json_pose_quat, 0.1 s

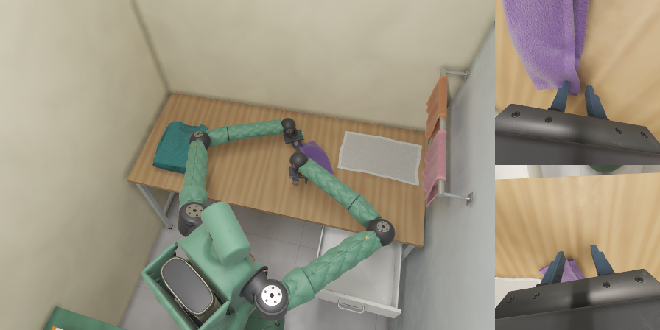R 662 123 966, 4 -5 -100, -67 74 -7, 49. L 886 341 859, 21 -19 -96, -71 64 -28, 30. Base. Camera -103 -501 2698, 31 44 -84, 72 -69 -10
{"right": {"position": [0.662, 0.123, 0.966], "rotation": [0.012, -0.359, 0.933, -0.030], "gripper": 0.049}, "left": {"position": [0.886, 0.341, 0.859], "rotation": [0.056, -0.401, 0.905, -0.131], "gripper": 0.030}, "base": [0.000, 0.000, 0.000]}

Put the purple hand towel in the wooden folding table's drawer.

{"right": {"position": [0.671, 0.118, 0.961], "rotation": [0.016, -0.380, 0.924, -0.041]}, "left": {"position": [0.881, 0.343, 0.873], "rotation": [0.051, -0.410, 0.904, -0.111], "gripper": 0.035}}
